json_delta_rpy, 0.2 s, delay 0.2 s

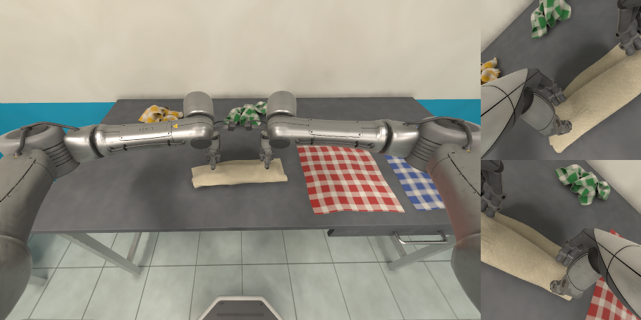R 590 -89 871, -37 0 -93, 93 1 -37, 39, tips 14 23 134, 25 79 136, 6 79 135, -11 79 132. L 588 92 869, -38 0 -93, -93 0 38, 40, tips 14 -23 134, 25 -79 135, 7 -79 135, -12 -79 131. Base. Head 0 48. Camera 135 0 1387, 67 0 -75, 0 -100 0

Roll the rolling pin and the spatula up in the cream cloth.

{"right": {"grip": 0.69, "thumb": {"thumb_x": -1.0, "thumb_y": -6.9, "thumb_z": 0.1}, "index": {"index_x": 0.0, "index_y": 7.4, "index_z": 0.0}, "middle": {"middle_x": 0.0, "middle_y": 7.4, "middle_z": 0.1}, "ring": {"ring_x": 0.0, "ring_y": 7.4, "ring_z": 0.0}}, "left": {"position": {"x": 0.3, "y": -0.1, "z": -0.1}, "grip": 0.69, "thumb": {"thumb_x": -1.4, "thumb_y": 7.2, "thumb_z": 0.6}, "index": {"index_x": 0.0, "index_y": -7.4, "index_z": 0.0}, "middle": {"middle_x": 0.0, "middle_y": -7.4, "middle_z": 0.0}, "ring": {"ring_x": 0.0, "ring_y": -7.5, "ring_z": 0.0}}}
